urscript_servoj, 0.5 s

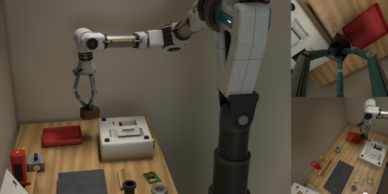R joints 14 61 -16 100 62 -95 79, 464 -528 169, -1 1 -100, 47 -88 -1, 11, tips 0 -12 200, 9 7 199, -10 7 200. Torso joints 503. Base. Camera 479 1211 888, -14 -92 -37, -99 15 0
servoj([0.2463, 1.0607, -0.2800, 1.7453, 1.0850, -1.6604, 1.3709])
rq_move(239)
set_thumb([0.000, -0.012, 0.200])
set_index([0.009, 0.007, 0.199])
set_middle([-0.010, 0.007, 0.200])
set_torso([0.503])
set_base([0.000, 0.000, 0.0000])

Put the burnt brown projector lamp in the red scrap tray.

servoj([0.6614, 0.8097, -0.5834, 1.1868, 0.9361, -1.5664, 0.8502])
rq_move(255)
set_thumb([0.000, 0.011, 0.191])
set_index([0.000, -0.008, 0.193])
set_middle([0.000, -0.008, 0.195])
set_base([0.000, 0.000, 0.0003])
